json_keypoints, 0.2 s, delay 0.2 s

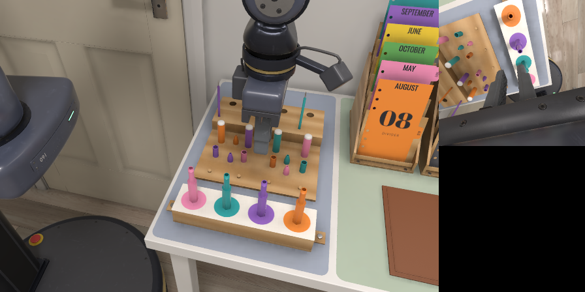R 557 -45 185, 0 0 -100, -16 -99 0, 19. Base. Camera 535 -436 537, -8 72 -69, 100 10 -2
{"arm": {"points": [556.8, -45.1, 304.6, 560.2, -26.0, 184.6, 553.9, -64.4, 184.6]}, "base": [0.0, 0.0, 0.000]}

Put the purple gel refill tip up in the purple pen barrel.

{"arm": {"points": [525.3, 40.3, 316.2, 528.5, 59.6, 196.2, 522.2, 21.2, 196.2]}, "base": [-0.2, 0.0, 0.000]}
